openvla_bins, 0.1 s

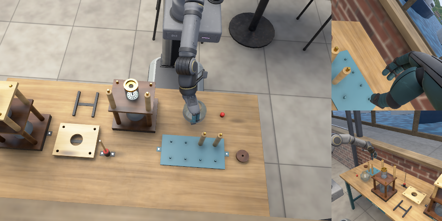R 105 17 1044, -2 44 90, 24 87 -43, 39, tips 13 14 104, 18 65 105, 3 65 105. Base. Camera 1206, 3 -44 -90

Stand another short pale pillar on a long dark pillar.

138 138 138 129 128 127 123 128 128 128 128 128 128 128 128 128 128 128 128
